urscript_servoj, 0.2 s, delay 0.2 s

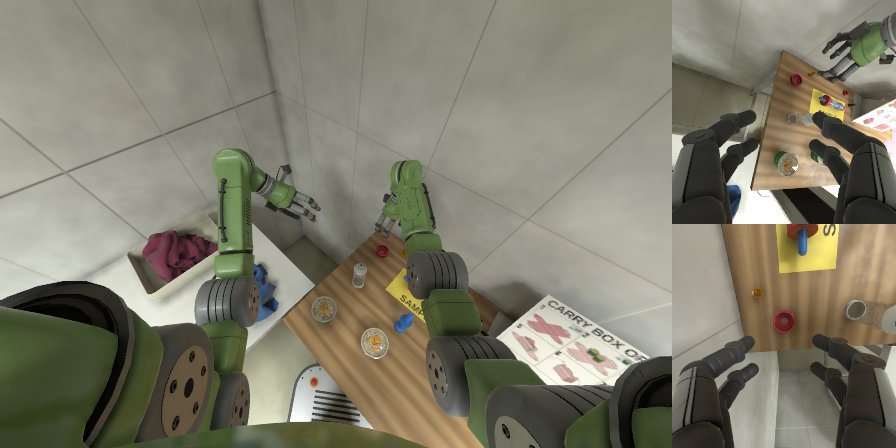R joints -7 26 43 28 139 120 6, 632 -132 189, 0 0 -100, -77 64 0, 64, tips 18 -40 147, 18 40 147, -18 40 147, -18 -40 147. L joints 13 -8 79 46 91 -139 125, 553 159 324, 18 -56 -81, -38 -80 46, 62, tips 18 39 147, 18 -39 147, -18 -39 147, -18 39 147. Torso joints 828. Base. Camera 109 10 867, 60 7 -80, 12 -99 0
servoj([-0.1187, 0.4589, 0.7541, 0.4884, 2.4238, 2.0964, 0.1031]) # right
rq_move(126) # right
set_thumb([0.018, -0.040, 0.147]) # right
set_index([0.018, 0.040, 0.147]) # right
set_middle([-0.018, 0.040, 0.147]) # right
set_ring([-0.018, -0.040, 0.147]) # right
servoj([0.2349, -0.1470, 1.3776, 0.7989, 1.5916, -2.4234, 2.1779]) # left
rq_move(129) # left
set_thumb([0.018, 0.039, 0.147]) # left
set_index([0.018, -0.039, 0.147]) # left
set_middle([-0.018, -0.039, 0.147]) # left
set_ring([-0.018, 0.039, 0.147]) # left
set_torso([0.828])
set_base([0.000, 0.000, 0.0000])

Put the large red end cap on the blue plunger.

servoj([-0.1199, 0.4627, 0.7396, 0.5073, 2.4164, 2.1094, 0.0967]) # right
rq_move(125) # right
servoj([0.2339, -0.1393, 1.3685, 0.8033, 1.5950, -2.4274, 2.1837]) # left
set_torso([0.794])
set_base([0.000, 0.000, -0.0001])
